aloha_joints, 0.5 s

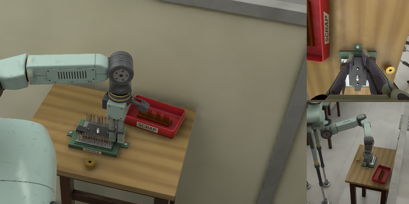R joints -8 104 84 100 75 94 16, 591 -343 45, 0 0 -100, -94 33 0, 21. Torso joints 530. Base. Camera -457 -253 1065, 75 -13 -65, -12 -99 7
[-0.147, 1.821, 1.465, 1.750, 1.308, 1.632, 0.284, 0.18, 0.530, 0.000, 0.000, 0.000]

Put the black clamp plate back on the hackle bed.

[-0.147, 1.822, 1.463, 1.749, 1.306, 1.634, 0.284, 0.31, 0.530, 0.000, 0.000, 0.000]
